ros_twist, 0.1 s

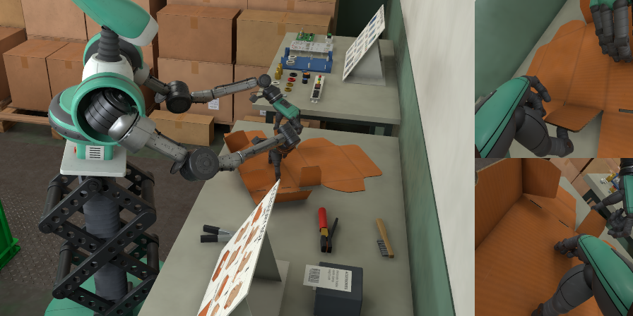R 570 19 14, 1 4 -100, 4 100 4, 96, tips 15 -15 122, 21 106 124, 4 107 125, -12 107 122, -28 103 103. L 666 213 49, 12 -3 -99, -69 72 -10, 29, tips 24 -17 106, 16 -78 107, 6 -43 74, -10 -40 66, -21 -39 60. Base. Camera 159 -1586 993, 15 86 -49, 99 -16 2

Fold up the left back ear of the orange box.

right_twist: {linear: {x: 0.000, y: 0.000, z: 0.000}, angular: {x: 0.00, y: 0.00, z: 0.00}}
right_gripper: {position: 0.092}
right_thumb: {thumb_x: 0.000, thumb_y: 0.000, thumb_z: 0.000}
right_index: {index_x: 0.000, index_y: 0.000, index_z: 0.000}
right_middle: {middle_x: 0.000, middle_y: 0.000, middle_z: 0.000}
right_ring: {ring_x: 0.000, ring_y: 0.000, ring_z: 0.000}
right_little: {little_x: 0.000, little_y: 0.000, little_z: 0.000}
left_twist: {linear: {x: -0.003, y: 0.071, z: 0.046}, angular: {x: -0.15, y: -0.11, z: -0.03}}
left_gripper: {position: 0.030}
left_thumb: {thumb_x: -0.016, thumb_y: 0.005, thumb_z: 0.002}
left_index: {index_x: 0.000, index_y: 0.000, index_z: 0.000}
left_middle: {middle_x: 0.000, middle_y: 0.000, middle_z: 0.000}
left_ring: {ring_x: 0.000, ring_y: 0.000, ring_z: 0.000}
left_little: {little_x: 0.000, little_y: 0.000, little_z: 0.000}
cmd_vel: {linear: {x: 0.000, y: 0.000}, angular: {z: 0.00}}
